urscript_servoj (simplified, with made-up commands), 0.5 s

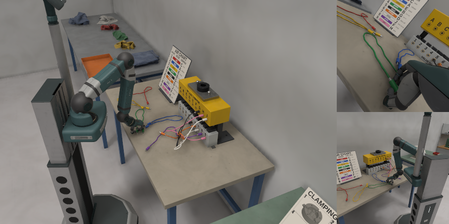R joints -46 60 136 -54 14, 298 283 816, -8 12 -99, 82 58 0, 12, tips 17 28 107, 17 66 108, 6 43 74. Torso joints 749. Base. Camera 516 -1315 2060, 0 83 -56, 100 0 -1
servoj([-0.8086, 1.0459, 2.3799, -0.9459, 0.2445])
rq_move(224)
set_thumb([0.017, 0.028, 0.107])
set_index([0.017, 0.066, 0.108])
set_middle([0.006, 0.043, 0.074])
set_torso([0.749])
set_base([0.000, 0.000, 0.0000])

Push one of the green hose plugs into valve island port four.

servoj([-0.8091, 1.0457, 2.3767, -0.9370, 0.2483])
rq_move(243)
set_thumb([0.017, 0.033, 0.107])
set_index([0.018, 0.061, 0.108])
set_middle([0.006, 0.043, 0.075])
set_base([0.000, 0.000, -0.0003])
